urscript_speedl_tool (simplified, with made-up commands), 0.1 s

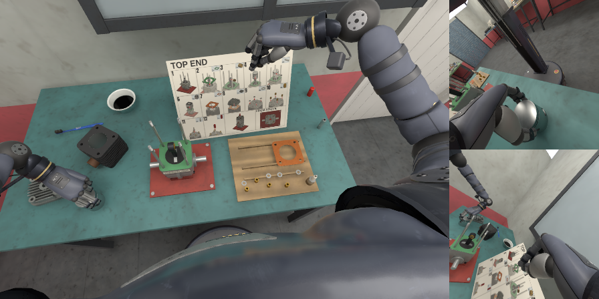R 71 379 425, -41 91 10, -88 -42 22, 0, tips 7 45 123, 18 47 124, 6 43 74, -10 40 66, -22 39 59. L -446 678 170, 0 100 0, -90 0 45, 55, tips 15 -12 124, 24 -81 125, 6 -82 125, -10 -43 56, -22 -42 51. Base. Head -16 63. Camera 732, 0 89 45, 100 0 0

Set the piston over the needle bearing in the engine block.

right: speedl(in_tool([0.000, 0.000, 0.000, 0.00, 0.00, 0.00]), a=5)
right: rq_move(255)
right: set_thumb([0.000, 0.000, 0.000])
right: set_index([0.000, 0.000, 0.000])
right: set_middle([0.000, 0.000, 0.000])
right: set_ring([0.000, 0.000, 0.000])
right: set_little([0.000, 0.000, 0.000])
left: speedl(in_tool([0.000, 0.001, -0.019, 0.00, 0.00, 0.00]), a=5)
left: rq_move(148)
left: set_thumb([0.000, 0.000, 0.000])
left: set_index([0.000, 0.000, 0.000])
left: set_middle([0.000, 0.000, 0.000])
left: set_ring([0.000, 0.000, 0.000])
left: set_little([0.000, 0.000, 0.000])
set_base([0.000, 0.000, 0.00])
set_head([0.00, 0.00])
